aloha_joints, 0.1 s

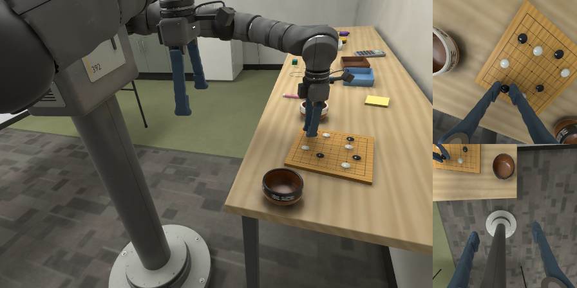R joints 97 40 -77 124 -121 126 -139, 394 -133 259, 0 0 -100, 0 -100 0, 124. L joints 81 9 -91 47 -126 99 -162, 681 84 47, 1 0 -100, 18 -98 0, 20. Camera 579 -623 471, -24 80 -55, 97 21 -10
[1.421, 0.152, -1.582, 0.822, -2.194, 1.732, -2.820, 0.16, 1.686, 0.704, -1.352, 2.157, -2.108, 2.199, -2.431, 1.00]

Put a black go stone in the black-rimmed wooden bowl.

[1.468, 0.103, -1.587, 0.888, -2.198, 1.782, -2.731, 0.13, 1.686, 0.704, -1.352, 2.157, -2.108, 2.199, -2.431, 1.00]
